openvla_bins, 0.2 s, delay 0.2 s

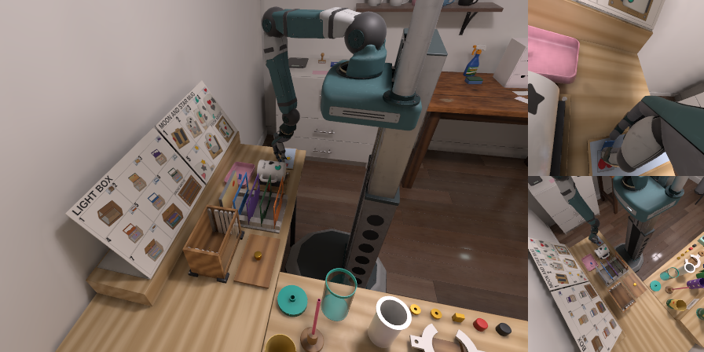R 82 -78 1338, 18 92 34, -50 -21 84, 7, tips 15 31 124, 15 62 125, 6 43 74. Base. Camera 849, -5 -76 -65

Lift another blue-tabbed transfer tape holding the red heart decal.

128 128 128 128 128 128 2 128 130 128 128 126 128 128 128 128 128 128 128
